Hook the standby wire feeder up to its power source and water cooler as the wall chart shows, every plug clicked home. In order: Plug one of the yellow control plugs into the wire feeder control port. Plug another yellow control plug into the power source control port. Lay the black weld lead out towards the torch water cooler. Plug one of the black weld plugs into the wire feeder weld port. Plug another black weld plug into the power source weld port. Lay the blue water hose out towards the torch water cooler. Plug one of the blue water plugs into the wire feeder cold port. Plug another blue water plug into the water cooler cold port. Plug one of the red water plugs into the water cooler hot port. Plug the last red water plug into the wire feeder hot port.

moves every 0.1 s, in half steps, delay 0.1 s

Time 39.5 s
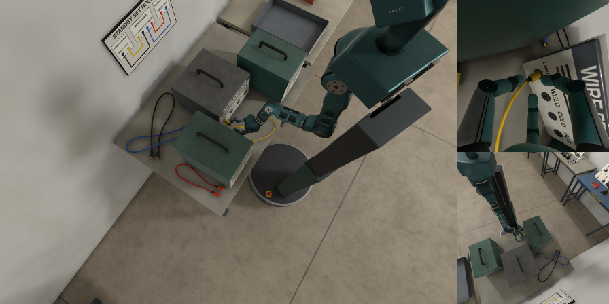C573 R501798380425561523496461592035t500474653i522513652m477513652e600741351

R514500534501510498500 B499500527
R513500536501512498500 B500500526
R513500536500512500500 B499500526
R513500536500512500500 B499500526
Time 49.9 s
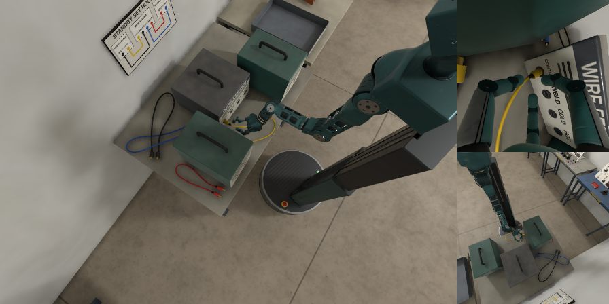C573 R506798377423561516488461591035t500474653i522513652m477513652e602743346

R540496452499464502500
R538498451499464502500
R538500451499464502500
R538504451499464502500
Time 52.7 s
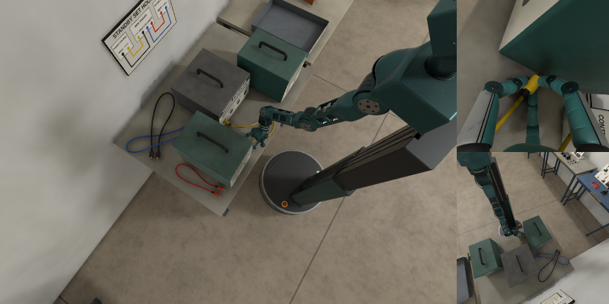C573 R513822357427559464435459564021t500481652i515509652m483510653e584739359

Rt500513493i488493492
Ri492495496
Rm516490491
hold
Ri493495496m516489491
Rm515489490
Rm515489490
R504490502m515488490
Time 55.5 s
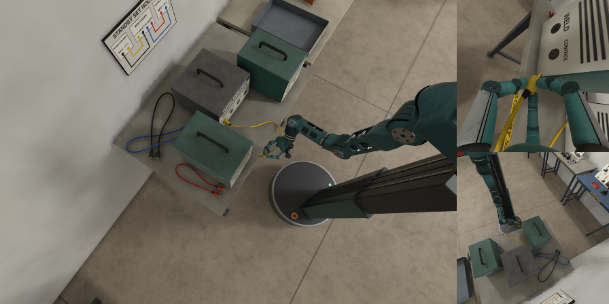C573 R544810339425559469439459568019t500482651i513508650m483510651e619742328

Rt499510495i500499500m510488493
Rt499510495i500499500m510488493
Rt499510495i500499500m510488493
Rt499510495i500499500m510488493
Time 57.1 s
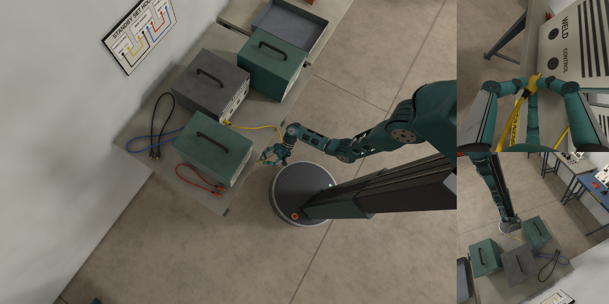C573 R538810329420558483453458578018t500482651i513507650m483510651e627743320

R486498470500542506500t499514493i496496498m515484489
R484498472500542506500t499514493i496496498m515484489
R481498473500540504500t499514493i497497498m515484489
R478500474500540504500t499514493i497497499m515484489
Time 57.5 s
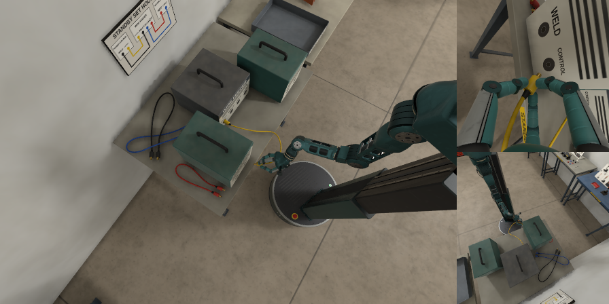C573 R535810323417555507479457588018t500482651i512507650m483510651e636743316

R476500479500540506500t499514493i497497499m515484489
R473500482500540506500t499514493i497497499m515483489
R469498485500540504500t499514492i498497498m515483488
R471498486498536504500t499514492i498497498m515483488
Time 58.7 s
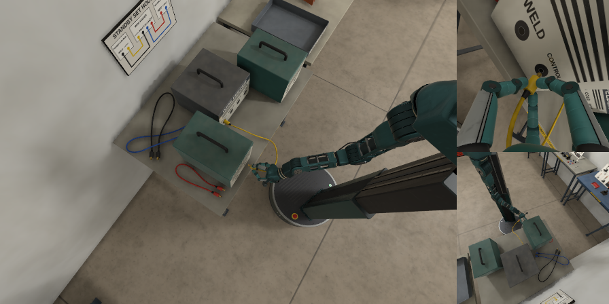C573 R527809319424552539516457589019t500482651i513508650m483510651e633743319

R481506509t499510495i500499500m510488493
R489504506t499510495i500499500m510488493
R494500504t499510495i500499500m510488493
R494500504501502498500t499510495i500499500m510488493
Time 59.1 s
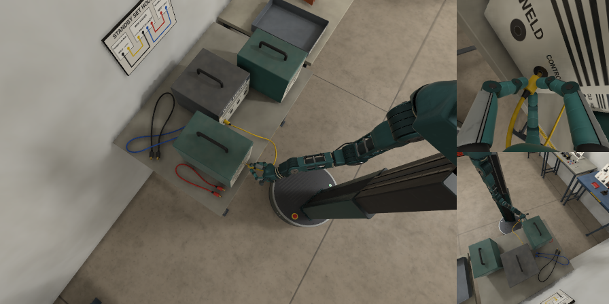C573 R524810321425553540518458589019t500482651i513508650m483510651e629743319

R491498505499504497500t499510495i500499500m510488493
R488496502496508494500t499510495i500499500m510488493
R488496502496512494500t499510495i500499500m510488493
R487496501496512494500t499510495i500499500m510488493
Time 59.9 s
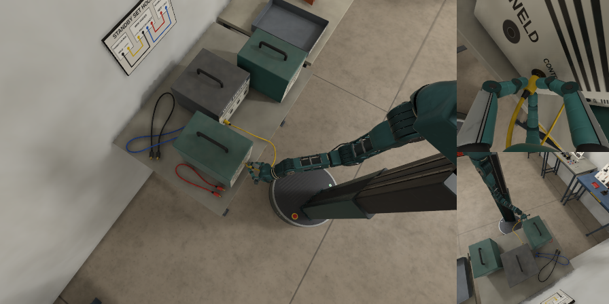C573 R522810321432558545523459588018t500482651i512507649m483510651e625743318

Rt499513494i491495495m515486490
R491500505t499513494m514486490
R486500507t499511495i493496496m514489492
R491500507t500505498i497498498m506494497
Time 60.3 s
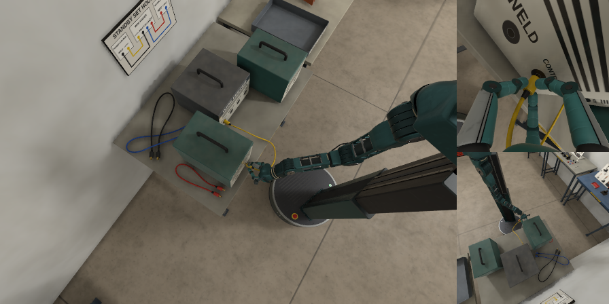C573 R521810322432558545523459588017t500482651i511507649m483510651e624743318

R500502500t500499500i501500500m500500501
R505502498t500499500i501501501m499501500
R507500494501500503500t500498500i502501501m499501500
R511502494501498503500t500498500i503502501m498501499
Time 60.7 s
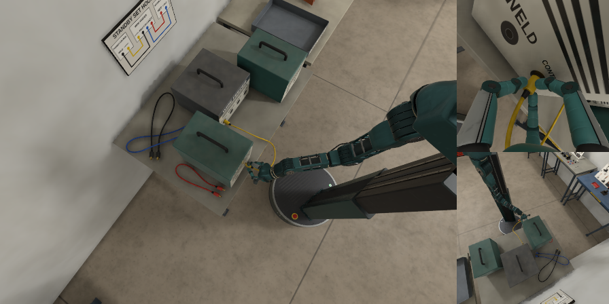C573 R521810322432558545523459588020t500480651i512507649m481511652e625743318

R516504492501498503500
R516506492503498503500i502501500
R515510491502498505500t500499501i504502502m499501501
R511516494t500503501i500500502m502499501
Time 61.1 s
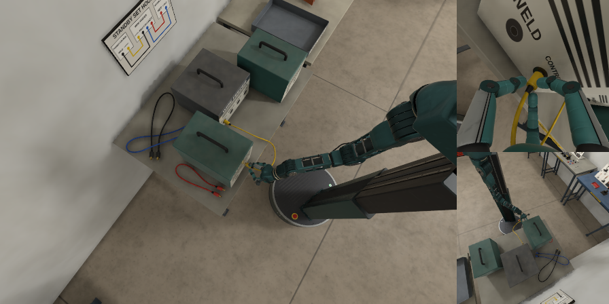C573 R524810320430556545523458588025t500478651i515508650m480512651e628743319

R508520497i504502502m502499501
R505516498t500504501m503498501
R503512499501500498500t500505500m504498500
R499508502t500505500i499499500m504498500
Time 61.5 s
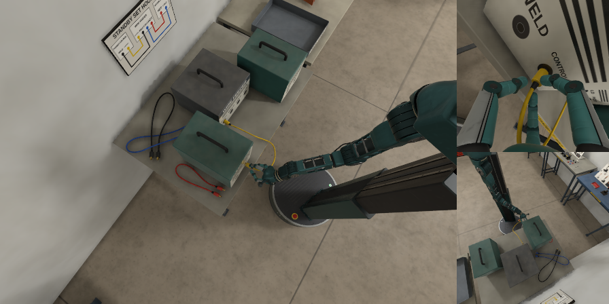C573 R525813319429554545523458588027t500482653i522513653m481511653e628743319

Rt500506500m505497500
Rt500505500m504497500
Rt500505500m505497500
Rt500506500m505497500
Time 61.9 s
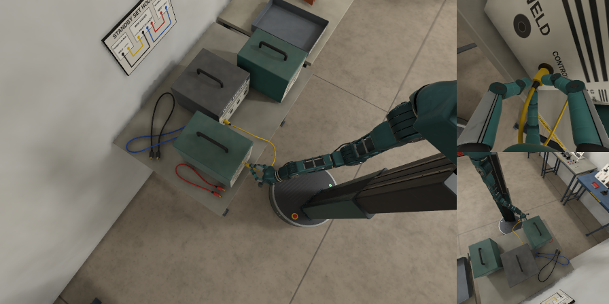C573 R525813319428554545523458588019t500489653i522513653m487508653e628743319

Rt500505500m505497500
Rt500500499m505497500
Rt500504498i496498498m503498498
Rt500510495i488493495m510494494
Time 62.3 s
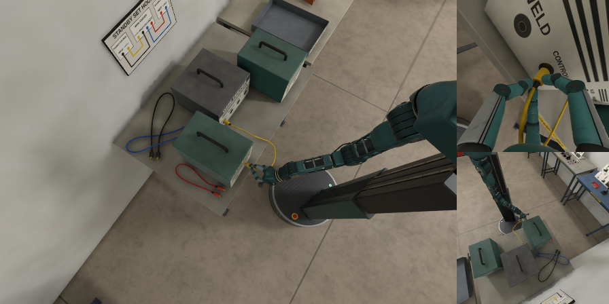C573 R525813319429554545523458588014t500491653i523513653m491505653e628743319

Ri487493495m510494493
Rt500510495i486492495m511494493
R499500502497500492500t500511495i485491494m512493493
R497494501491502485500t500512494i484491493m513492492
R490494504491502485500i483490493m514492491
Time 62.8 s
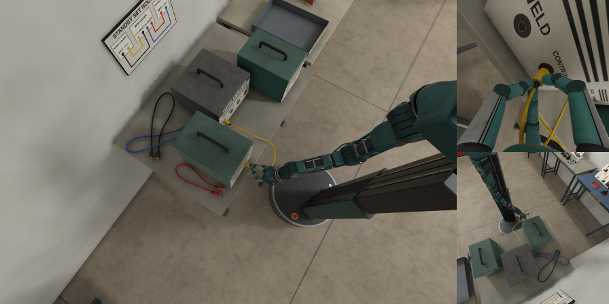C573 R525812319430556544523459588013t500493653i523513653m491505653e628743319

R478498512t500513493i482489492m515491490
R469500517t500514492i481489491m516491489
R463502521i480489491m517490489
R463504521t500515492i480488491m518490488
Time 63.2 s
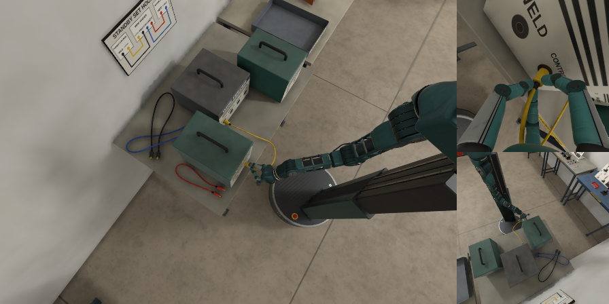C573 R524812320433560543521460589012t500493652i522513652m491505652e625743318

hold
R474504515
R485504509
R494502504
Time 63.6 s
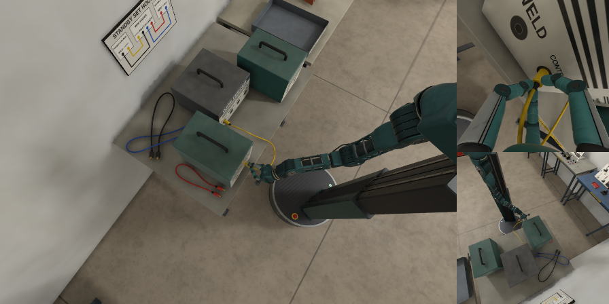C573 R524812320432560543521460589012t500493652i522513652m491505652e625743318

R503502499
R504502500
hold
hold
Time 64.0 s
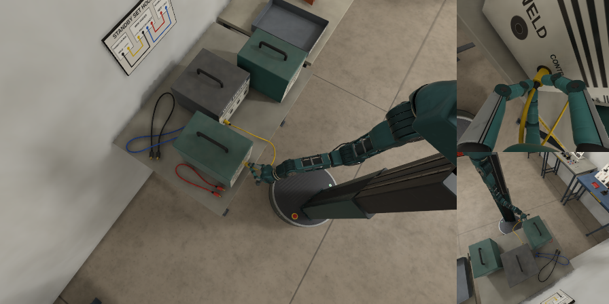C573 R524812320432560543522460589012t500493653i522513652m491505652e627743319

R504502500t500514492m517490489
Rt500504496i486492494m508495494
R507502499t500490499i495497498m494503499
R508500497t500482500i500500499m487508500
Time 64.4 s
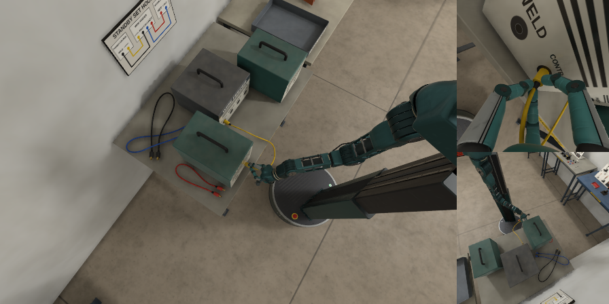C573 R524811320432560543522460589013t500492652i522513652m491505652e627743319

R510500496t500482500i501500500m486508500
R506498496t500489501m490506501
R503498497m496502501
Rt500500501
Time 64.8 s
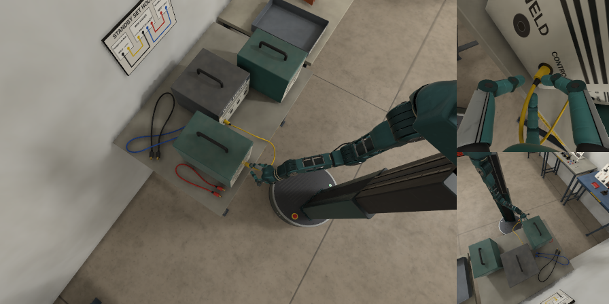C573 R526811319433561543521460589035t500474652i522513652m478513652e628743319

Rt500501500
hold
R500494500
R503468499
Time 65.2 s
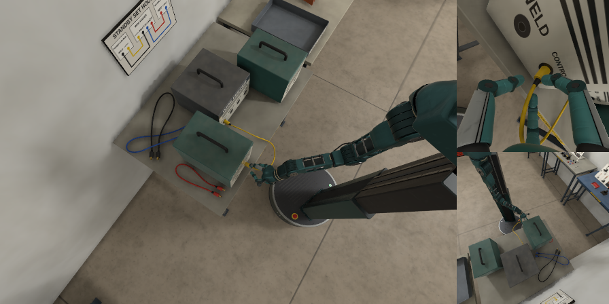C573 R526811319433561543521460589035t500474653i522513652m477513653e628743319

R505440498499502497500
R515418491496506494500
R526408489494514493500
R544418508493518491500
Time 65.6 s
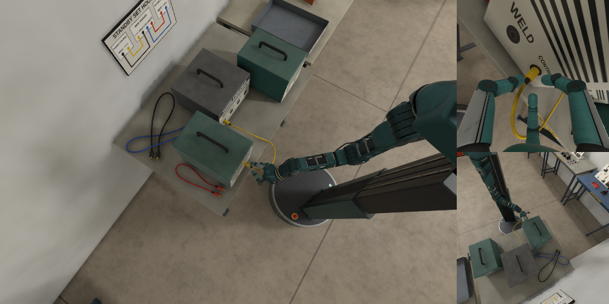C573 R528798317436564543523462589035t500474653i522513652m477513653e634743320

R560434534491520490500t500497500i502501500m498501500
R567450558492520488500t500492500i507504500m493504500
R566462575492520488500t500487500i512507500m488507500
R564470585491520485500t500484500i515508500m485509500
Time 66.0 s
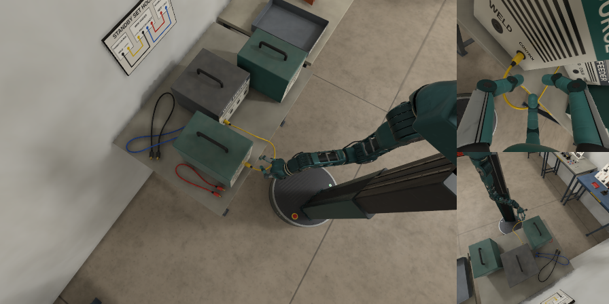C573 R542784328449572547533465588049t500467653i528516652m472516653e643742320

R561472588491518485500t500482500i516509500m484509500
R559474587491518485500t500484500i514508500m486508500
R558476589493518486500
R561478588493518486500
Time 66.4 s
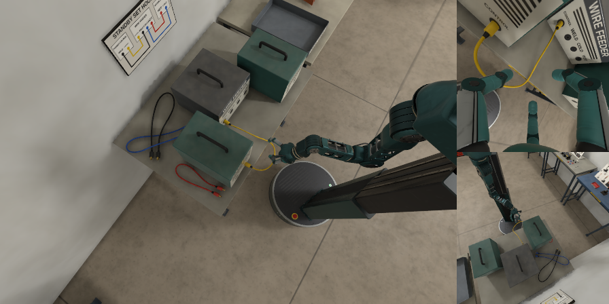C573 R554780343461579547539468586085t500448653i544525653m456525653e645742313

R563480589494518489500
R566482586496518490500
R569484583497518492500
R575486579498518495500
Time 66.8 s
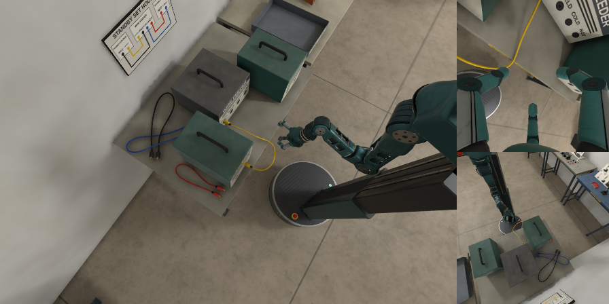C573 R567775361472584548547469582091t500446653i546527653m453527653e640742308

R580490574501518498500
R584492569504518500500
R588494565506520500500
R591496562507522503500
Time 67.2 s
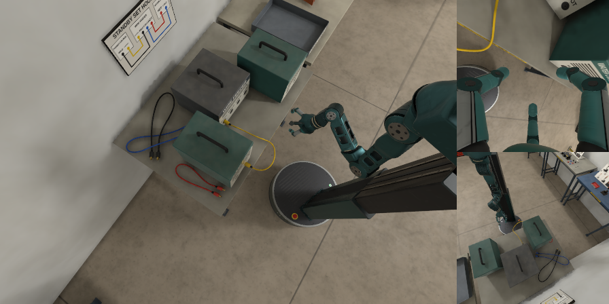C573 R584773376479583551557468576091t500446653i547527653m453527653e635742304

R595498559511522505500
R595500557513522505500
R596500555515522506500
R593498558515524506500
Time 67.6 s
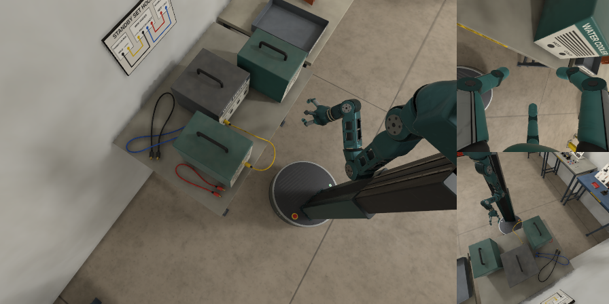C573 R604772387483579559569466564091t500446653i547527653m453527653e628742302

R589496561515524506500
R584496563512524507500
R575494559510522506500
R547496537
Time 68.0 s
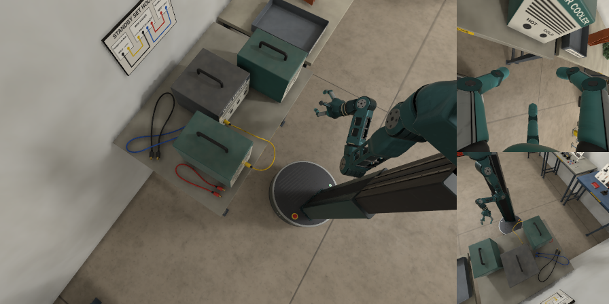C573 R622771400489572568580465549091t500446653i547527653m453527653e626743310

hold
R502500501501502498500
R498498499
hold
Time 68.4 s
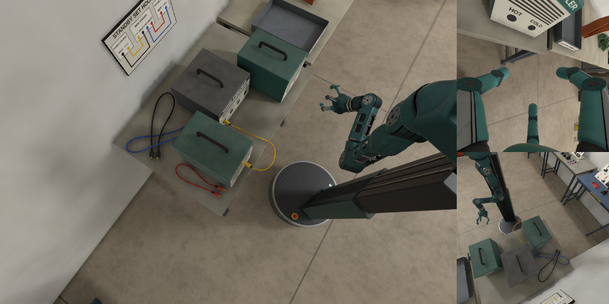C573 R626771403492571570582465545091t500446653i547527653m453527653e626743311

hold
B500500502
B500500507
B500500513
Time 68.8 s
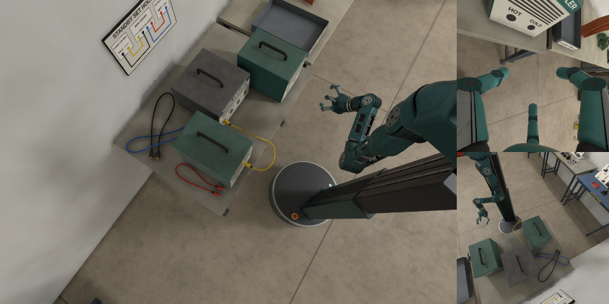C573 R626771403492571570582465545091t500446653i547527653m453527653e626743311

B500500518
B500500522
R498500499 B500500527
B500500533
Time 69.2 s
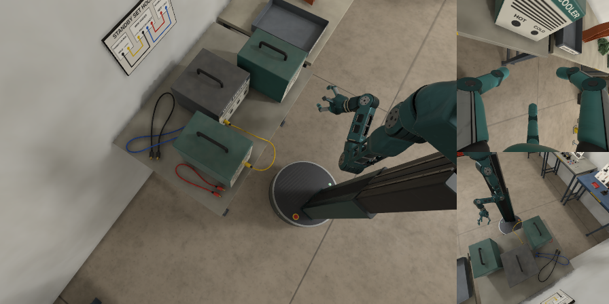C573 R620771402488571569579465550091t500446653i547527653m453527653e625743310

B500500537
B500500542
B500500546
B500500551
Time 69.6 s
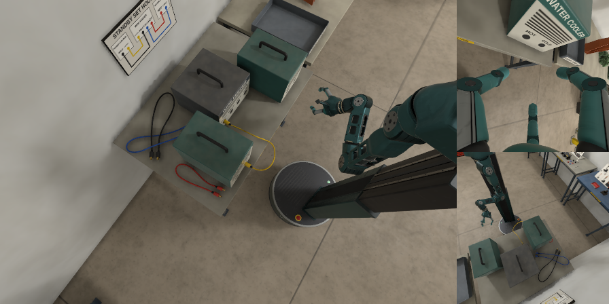C573 R607771399479571567572465560091t500446653i547527653m453527653e625743308

B500500555
B500500559
B500500562
R498500499 B500500566
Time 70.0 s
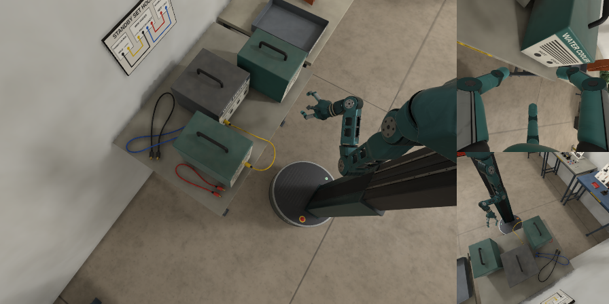C573 R594771393470571564563465569091t500446653i547527653m453527653e624743305

B500500570
B500500573
B501500576
B501500578
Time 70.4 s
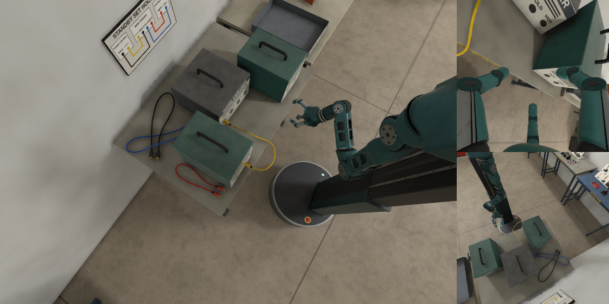C573 R577771381457571556547465581091t500446653i547527653m453527653e624743301

B500500581
B500500583
B500500586
B500500587
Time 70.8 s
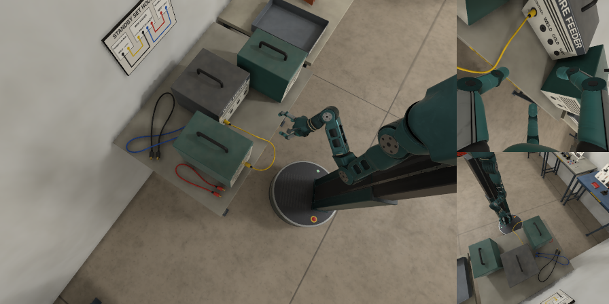C573 R560771364446571545527465589091t500446653i547527653m453527653e625743297

B500500589
B500500589
B500500591
B500500592
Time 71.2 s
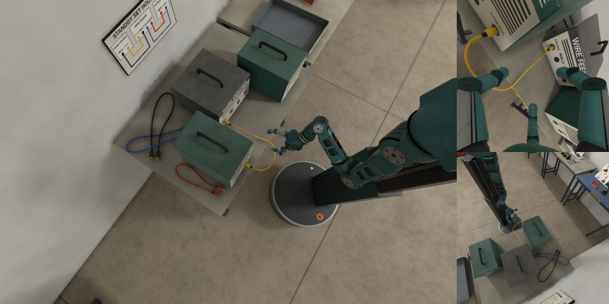C573 R547771342436571529504465593091t500446653i547527653m453527653e627743294

B500500592
B500500591
B500500591
B501500591
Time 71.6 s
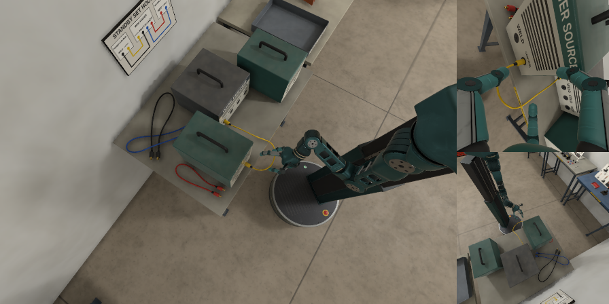C573 R541771316431571512479465591091t500446653i547527653m453527653e630743290

B501500590
B500500589
B500500587
B500500585
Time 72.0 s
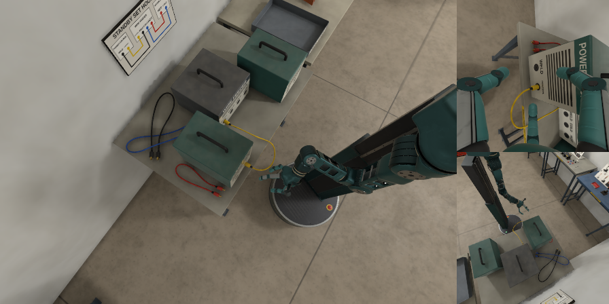C573 R541771290430571493456465583091t500446653i547527653m453527653e634743288

B500500583
B500500580
B500500578
B500500575
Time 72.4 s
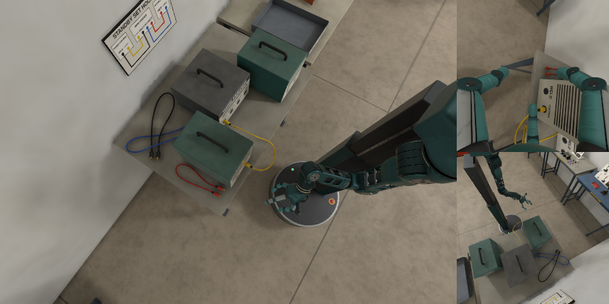C573 R547771267433571477438465570091t500446653i547527653m453527653e637743287

B500500572
B500500569
B500500566
B500500561
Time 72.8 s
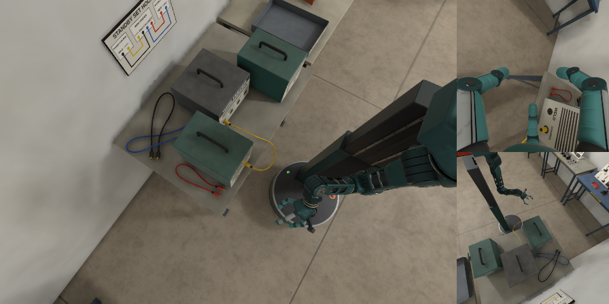C573 R558771246440571462424465554091t500446653i547527653m453527653e641743287

B500500557
B500500553
B500500549
R499500502 B500500545
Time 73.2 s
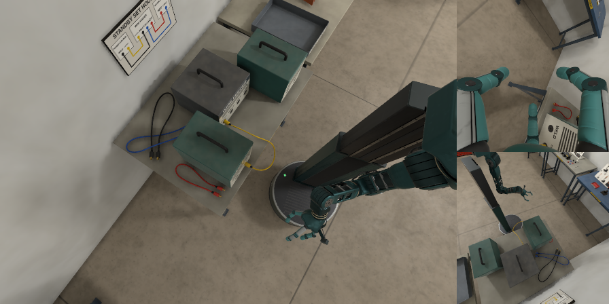C573 R568771234447571454416465542091t500446653i547527653m453527653e644743287

B500500540
B500500535
B500500531
B500500526
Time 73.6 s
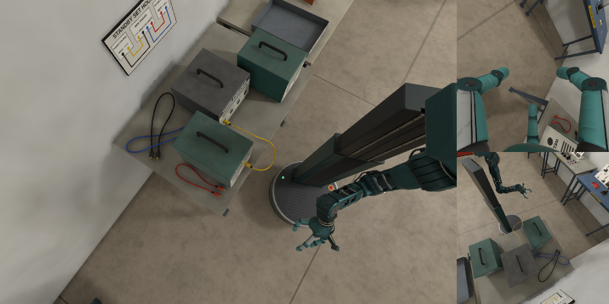C573 R575771227452571449413465533091t500446653i547527653m453527653e645743287

B500500521
B500500515
B500500511
hold
